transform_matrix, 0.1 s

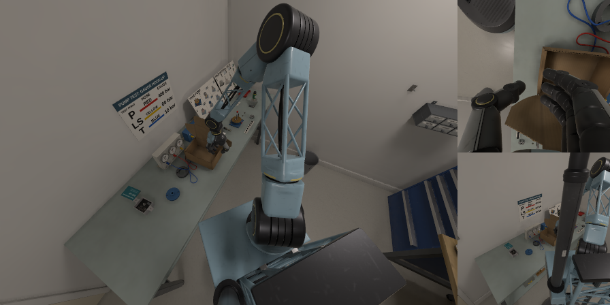R 609 3 190, 5 -4 -100, 70 71 1, 31, tips 0 -29 176, 30 26 178, 0 26 178, -30 26 178. Base. Camera 9 175 988, 56 -23 -80, -38 -93 0
matrix: -0.710 0.703 0.046 0.609 0.702 0.711 -0.038 0.003 -0.059 0.006 -0.998 0.190; gripper: 0.031; thumb: 0.000 -0.029 0.176; index: 0.030 0.026 0.178; middle: 0.000 0.026 0.178; ring: -0.030 0.026 0.178
base: 0.000 0.000 0.000

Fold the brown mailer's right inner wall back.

matrix: -0.710 0.703 0.037 0.582 0.702 0.711 -0.035 -0.020 -0.050 0.001 -0.999 0.226; gripper: 0.034; thumb: 0.000 -0.030 0.176; index: 0.030 0.028 0.178; middle: 0.000 0.027 0.178; ring: -0.030 0.027 0.178
